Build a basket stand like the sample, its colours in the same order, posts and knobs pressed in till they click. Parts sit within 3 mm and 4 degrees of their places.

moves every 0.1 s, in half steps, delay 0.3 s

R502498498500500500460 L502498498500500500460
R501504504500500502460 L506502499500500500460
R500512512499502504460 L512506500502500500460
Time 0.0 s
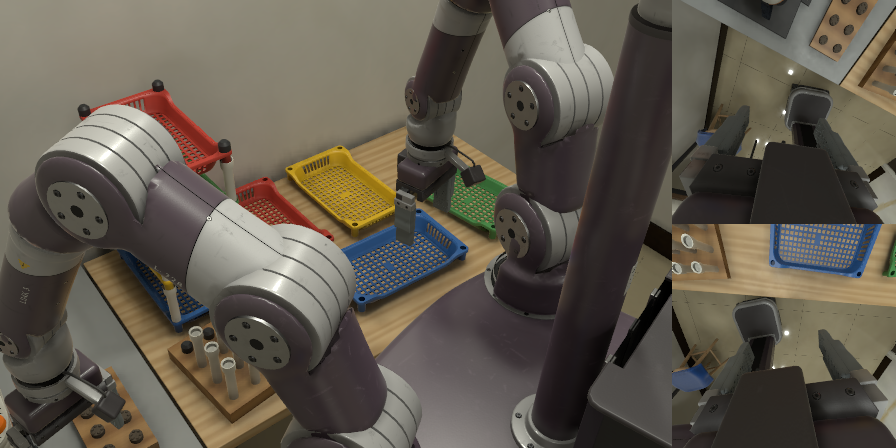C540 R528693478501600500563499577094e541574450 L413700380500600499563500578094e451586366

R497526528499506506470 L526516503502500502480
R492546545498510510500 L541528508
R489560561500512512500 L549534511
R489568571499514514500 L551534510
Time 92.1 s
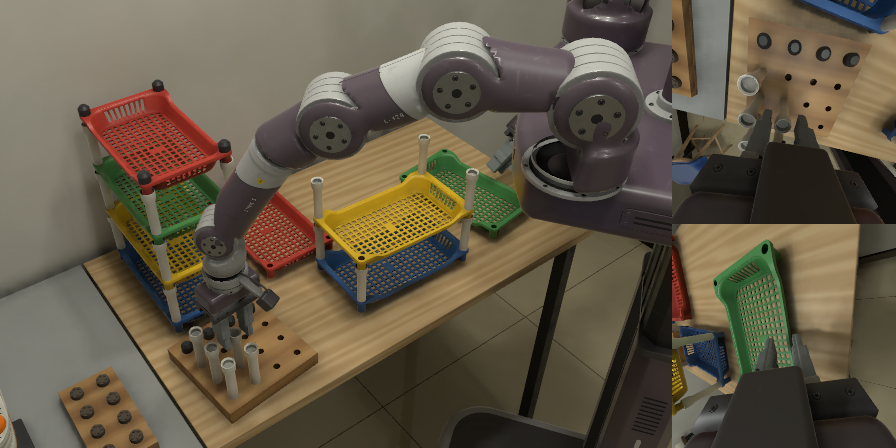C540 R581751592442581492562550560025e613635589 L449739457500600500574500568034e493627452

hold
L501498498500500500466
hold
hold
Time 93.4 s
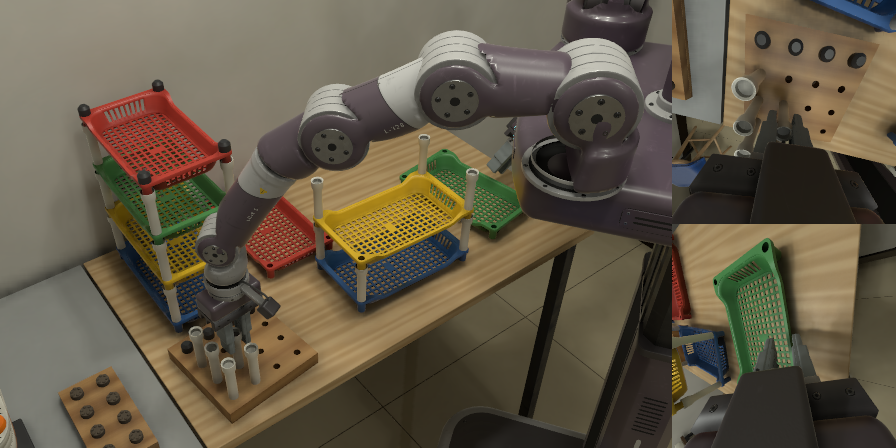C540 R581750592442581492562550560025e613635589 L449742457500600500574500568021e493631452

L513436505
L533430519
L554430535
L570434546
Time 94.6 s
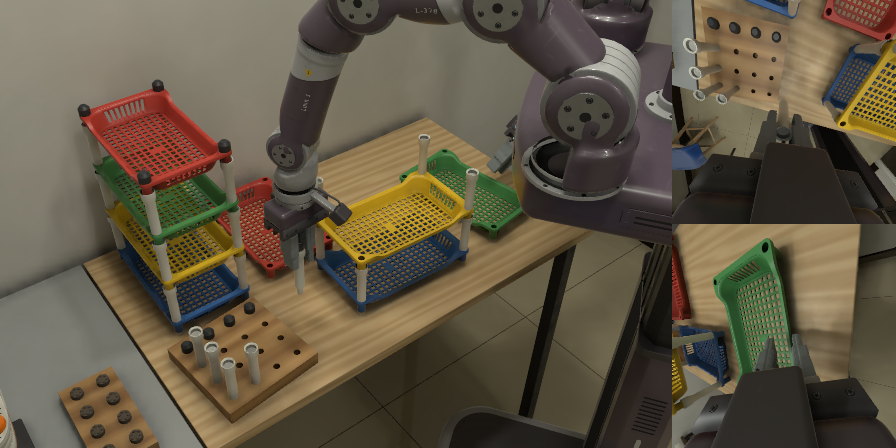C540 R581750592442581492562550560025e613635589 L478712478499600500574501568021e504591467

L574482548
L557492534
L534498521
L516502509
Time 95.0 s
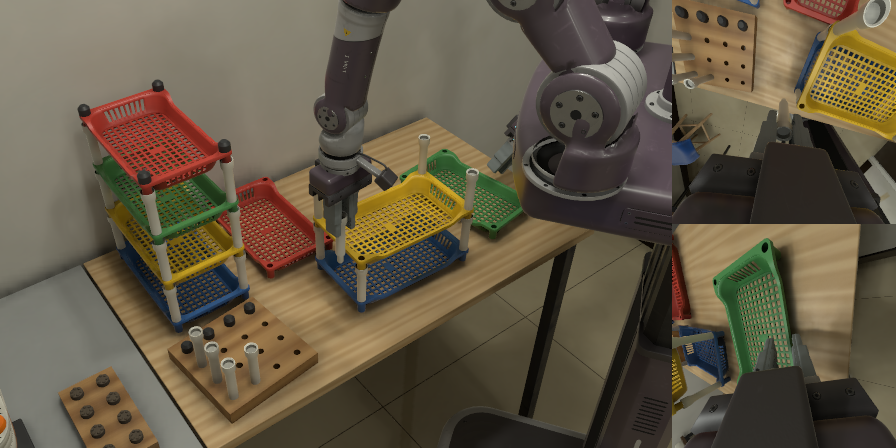C540 R581751592442581492562550560025e613635589 L495705490499600500574501568021e515582476

hold
L501500498501500498500
hold
hold
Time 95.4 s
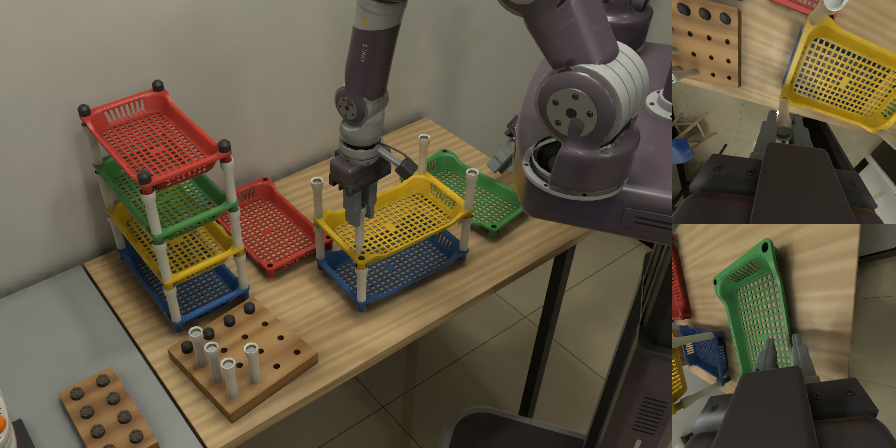C540 R581750592442581492562550560025e613635589 L502705495499600500574501568021e519581481

hold
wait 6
L506504494
L509510492
L507518492
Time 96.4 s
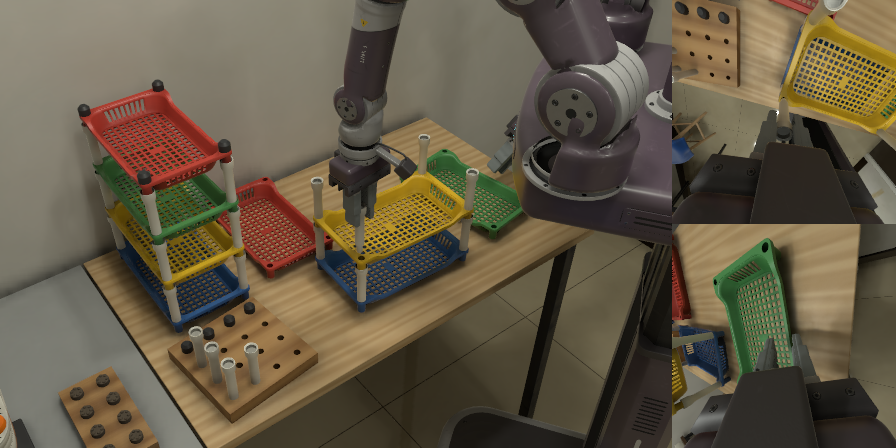C540 R581750592442581492562550560025e613635589 L502705495500600500574500568021e519581481

L502526497
L499528497
L501528498
L502528497
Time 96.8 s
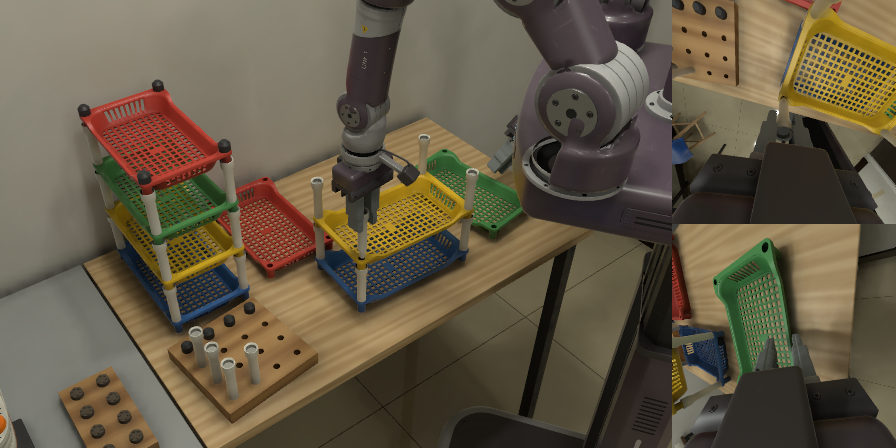C540 R581750592442581492562550560025e613635589 L503708494500600500574500568021e519583481

L506526494
L506522494
hold
L505520496
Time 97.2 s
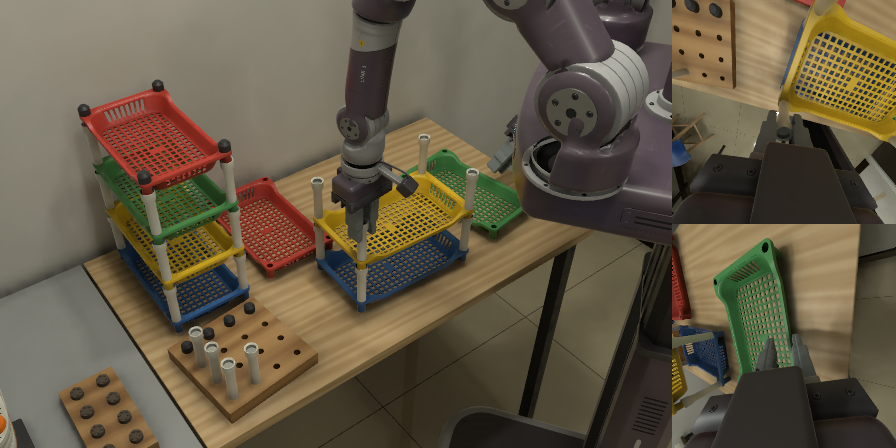C540 R581750592442581492562550560025e613635589 L503713494500600500574500568022e517588483

hold
R497500501 L505518496
R494508499 L505508496
R489518496 L502500497498500499512
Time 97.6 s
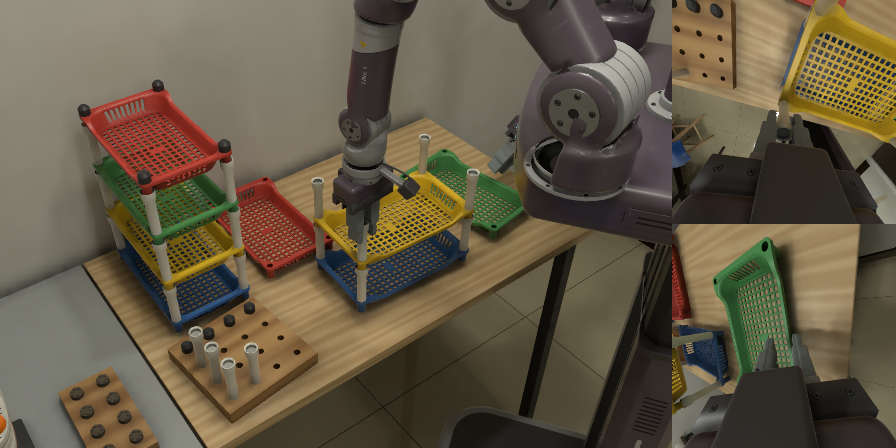C540 R581750592442581492562550560025e613635589 L503713494499600501574500568022e517588483

R484524496 L502498497
R484526496
R486522497
R489516496500502500500
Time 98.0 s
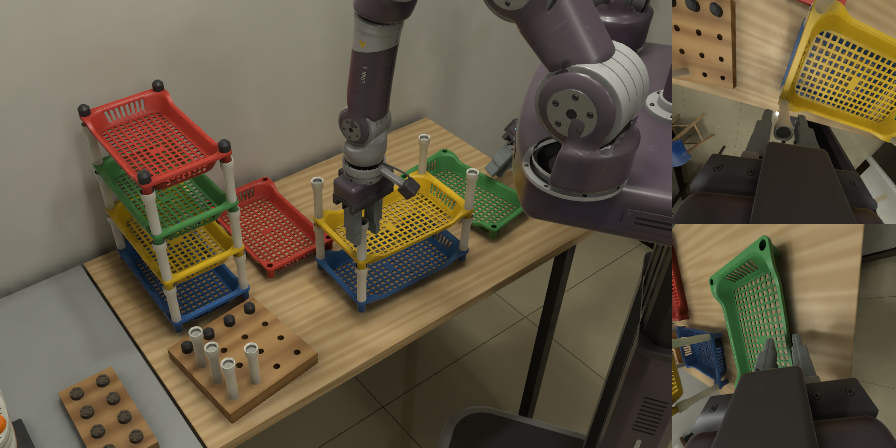C540 R580754592442581492562550560025e612637588 L503713494499600500574500568034e517588483

R493508496
hold
hold
R502498497500500500475
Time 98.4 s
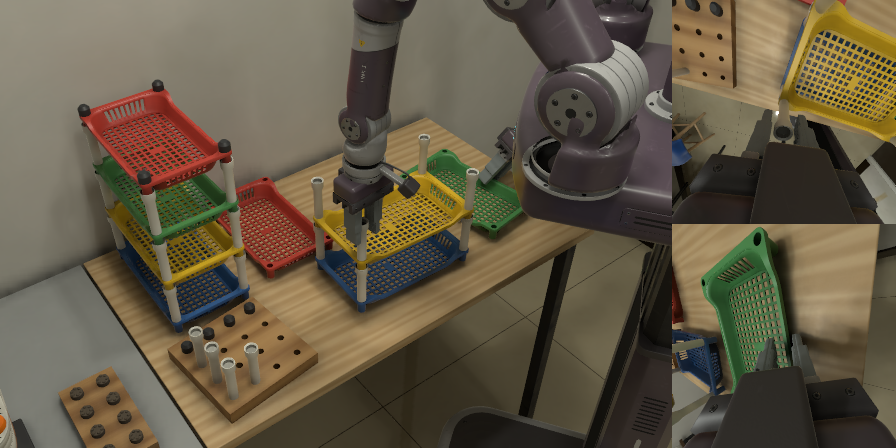C540 R576758591442581492563551559025e609643588 L503713493500600500574500568034e517588483

hold
hold
hold
L501496498
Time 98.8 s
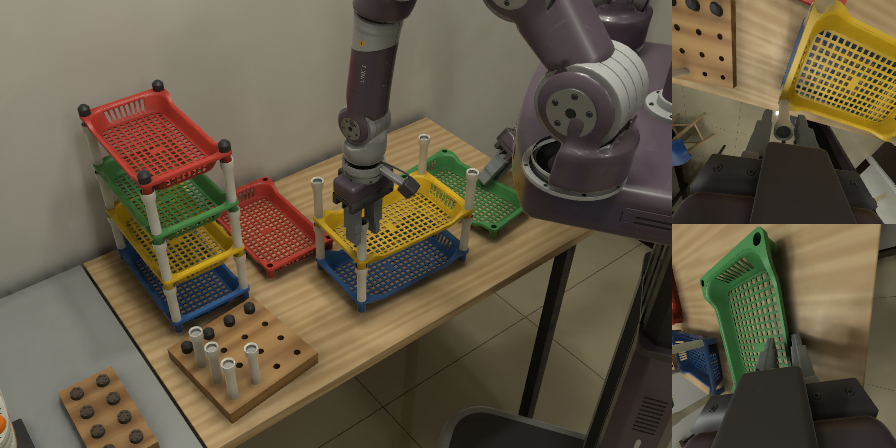C540 R576758591442581492563551559008e609643587 L503713493500600500574500568034e517588483

L501484498
L501470498
L500456496502500501500
R501496498 L496448486503502502500
R501484498 L484450463503504502500
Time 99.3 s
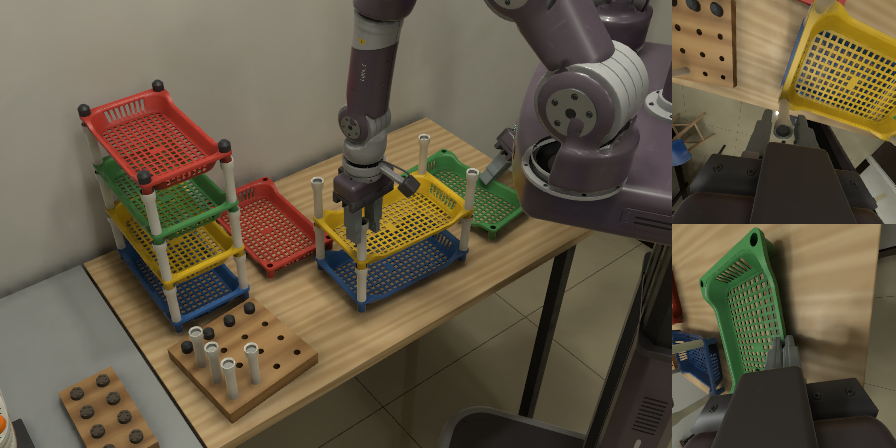C540 R576758591442581492563551559005e609643587 L503711494500600500574500568034e518585482

R499466497 L470460439505504503500
R496438500e499440518 L450482421506506506500
R492414502e495418520 L436508414506506506500
R483398509e489402512 L426532419506504506500
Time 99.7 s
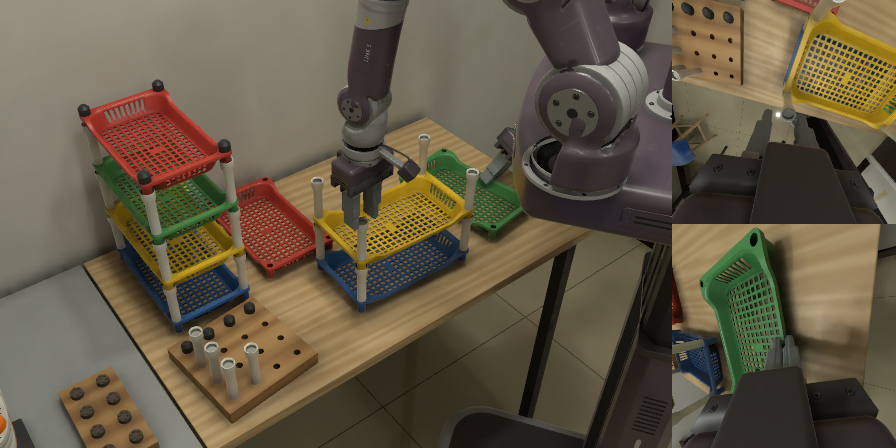C540 R577757591443581492563550559005e609642588 L501702490498600502575500567034e519578477

R476392510 L423548429506502506500
R474388510 L422556435505502507500
R473388512 L422558438503500506500
R471390511 L423556436503498506500
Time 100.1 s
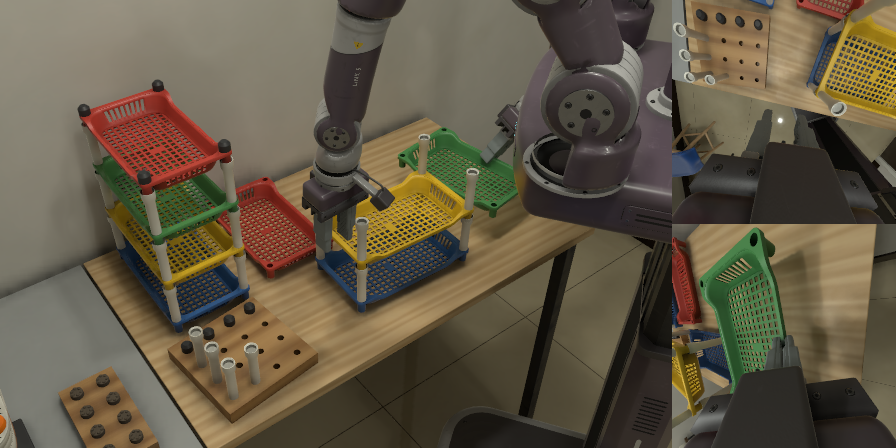C540 R575741592443582492563550559005e607625590 L489702474495600507577499564034e514579462

R469390510 L424554434503496506500
R466390511 L425552430503494506500
R465390510498498503500 L425552430502494505500
R464392507 L429550435503494504500
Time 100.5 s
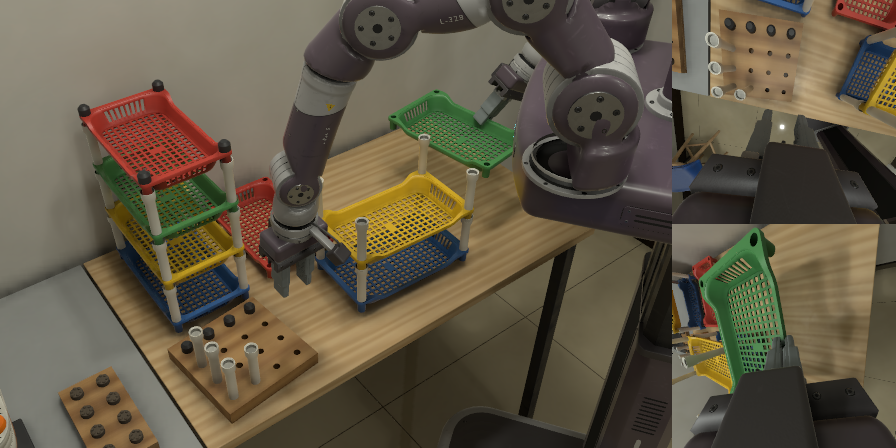C540 R569718595443582493564549559005e602602588 L472714461492599511577499563034e506594451

R461392508 L435546440503494504500
R456392505499490502500 L452536455
R454392500498478503500 L473524471
R453396494498468503500 L487510486
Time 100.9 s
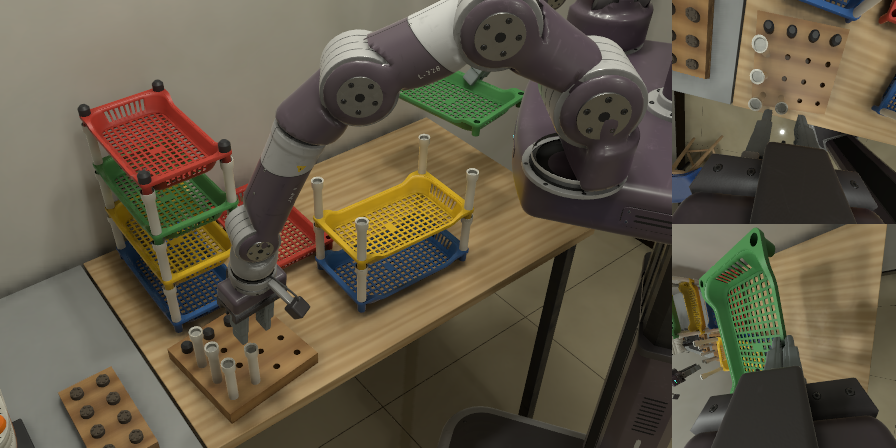C540 R562695598443582492563550559005e597581583 L456725447490599513575499566034e500610441

R448402487499464502500 L497502496499498502500
R439412475499462502500
R428424461499460502500
R421448444499460502500
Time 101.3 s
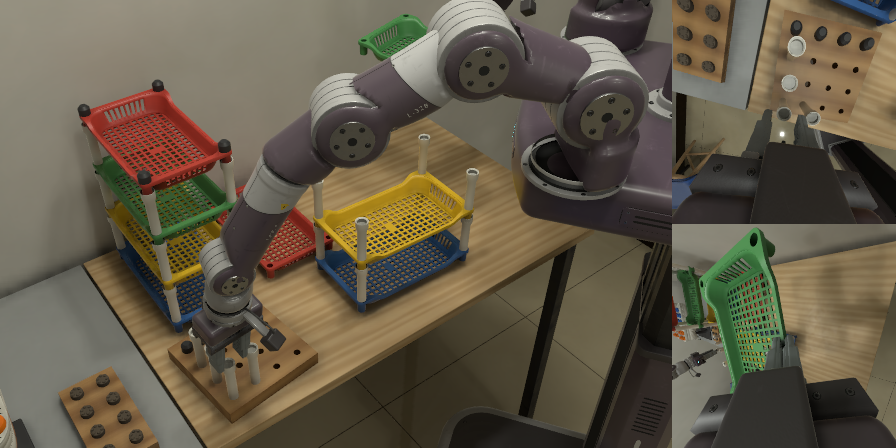C540 R552673598444582485554550567005e592565575 L449731440489598514574499567034e497618436

R418472430499462502500
R419490424499462502500
R421502421497460501500
R423512420496460503500
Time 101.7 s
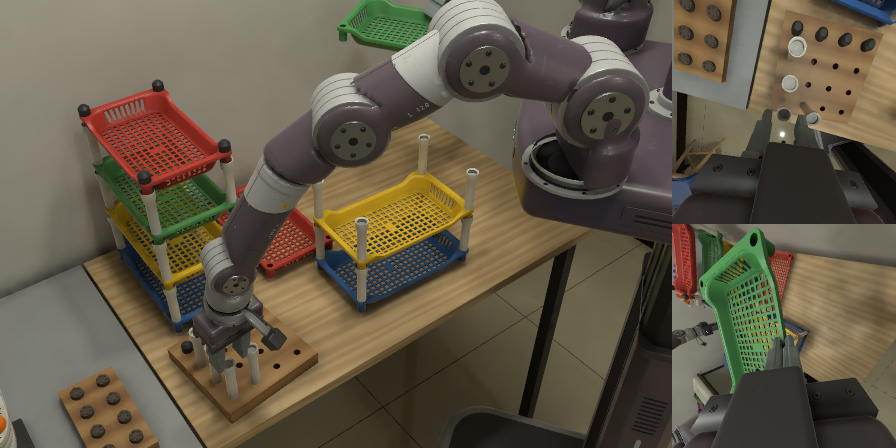C540 R537658591451582470534550580005e584557569 L449731440488598513573500568034e497618437

R426520419498462503500
R433534419499462502500
R442548419499462502500
R454562423499462502500
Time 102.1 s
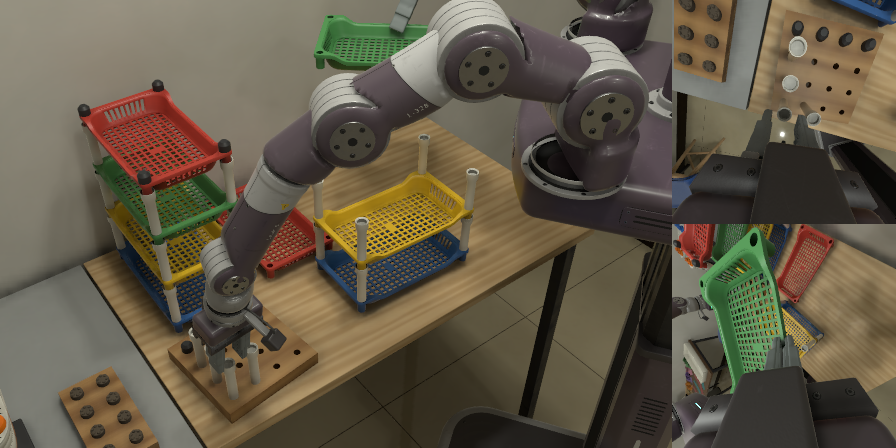C540 R520658575462582457510550586005e572559565 L449731440488598513573500568034e497618437

R462572426499462502500
R469578429499462502500
R474582432499464502500
R478582437499466502500
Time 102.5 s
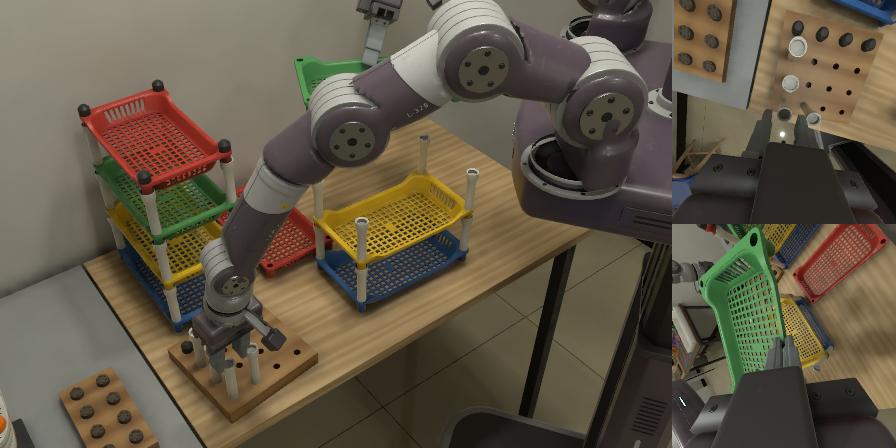C540 R507669558476581447485551585005e557568563 L449731440488598513573500568034e497618437

R483576445501468503500
R490558460501476503500
R495536476500486500500
R499516490500494500500
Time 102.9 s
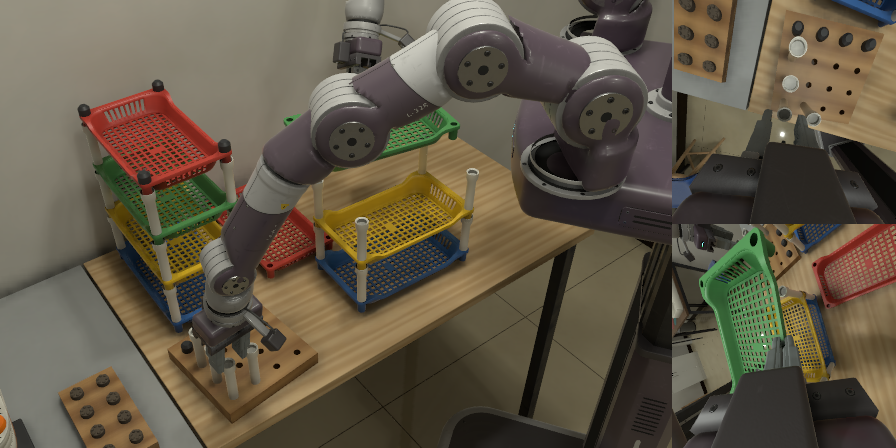C540 R500686544491581442463551577005e543584559 L449731440488598513573500568034e497618437

hold
hold
hold
hold
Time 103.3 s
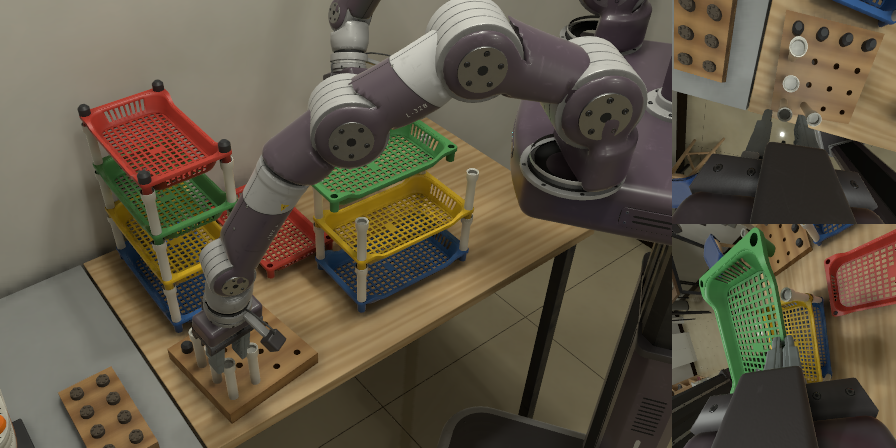C540 R498695538498581442453550572005e538592556 L449731440488598513573500568034e497618437

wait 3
L502496501
R505498503 L503496504
hold
hold
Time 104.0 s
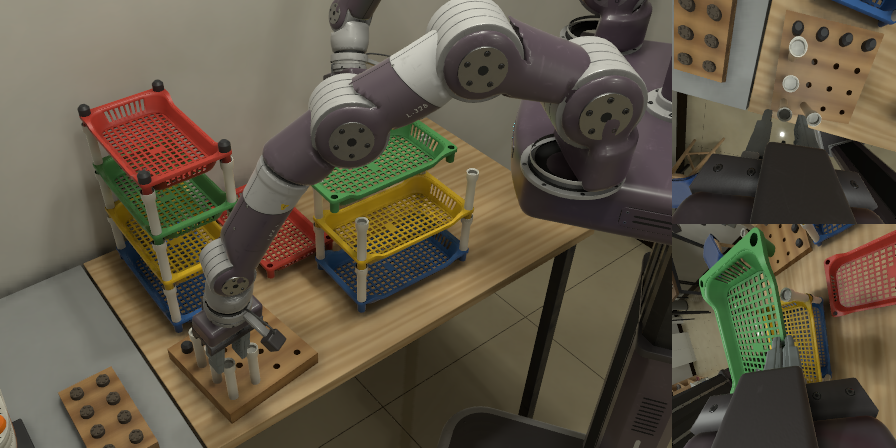C540 R498695538498581442453550572005e538592556 L449731440488598513573500568034e497618437

hold
R514502503
R527506509
R541510514498500499500
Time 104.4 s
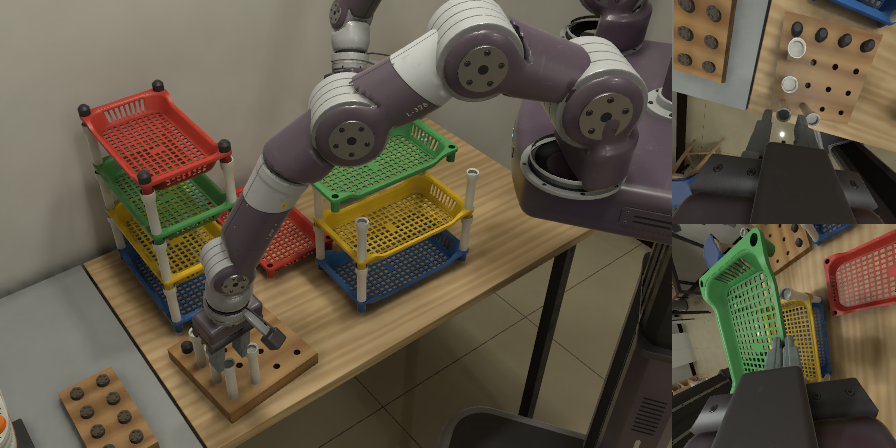C540 R498695538498581442453550572005e538592557 L449731441488598513573500568034e497618437

R548512516
R544512516
R534510512501502498500
R521510507
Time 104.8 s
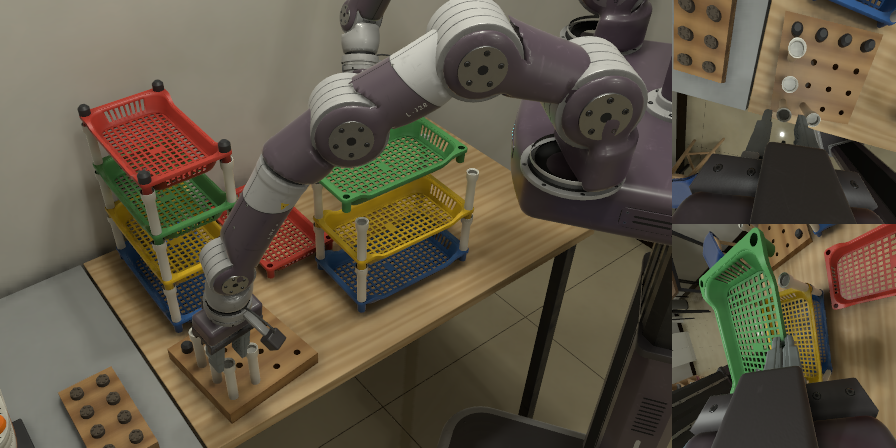C540 R505697540498581441453551572005e540592558 L449731441488598513573500568034e497618437

R508510502
R503514499
R503518499
R503520499
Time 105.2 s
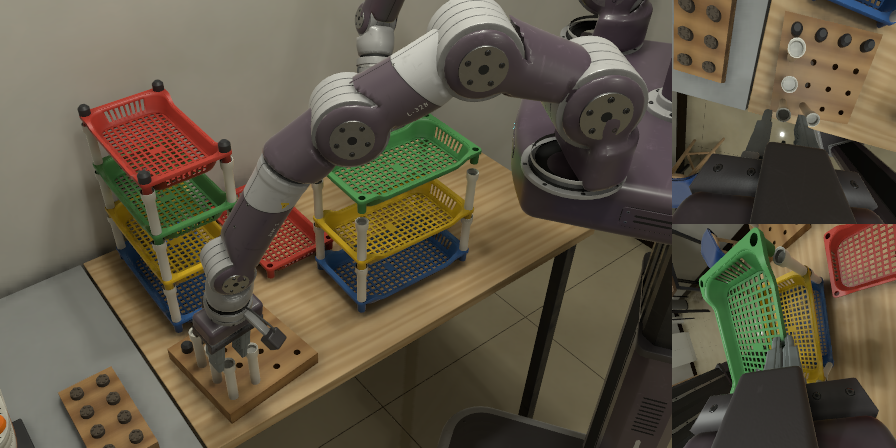C540 R510700542498581442454551573005e542592561 L449731441488598513573500568034e497618437

R502520501
R502518501
R502514501
R503508499
